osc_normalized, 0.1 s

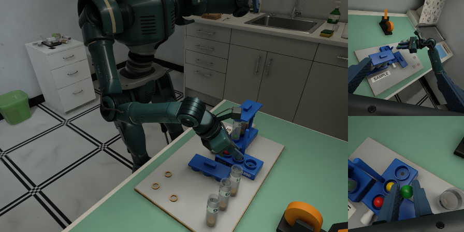R 605 -152 116, 42 53 -74, 79 -62 0, 21. L 371 164 459, 54 -67 -52, -57 -74 36, 110. Base. Camera 840 -650 597, -58 59 -56, 71 70 -1

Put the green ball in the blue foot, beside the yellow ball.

[0.039, 0.084, -0.036, 0.001, -0.002, 0.082, 0.68, 0.000, 0.000, 0.000, 0.000, 0.000, 0.000, -1.00, 0.000, 0.000, 0.000]
